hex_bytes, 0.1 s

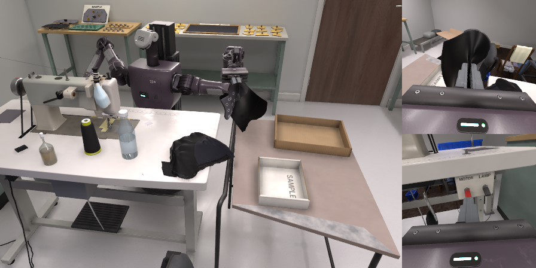R -868 841 1620, -31 14 -94, -95 0 31, 0. L 149 510 1146, 8 17 -98, -100 0 -8, 6. Base. Camera 1528, 0 54 84, 100 0 0

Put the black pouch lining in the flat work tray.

800800800800800800FF87EA6BC86A94F7FE7CBEF9800800800
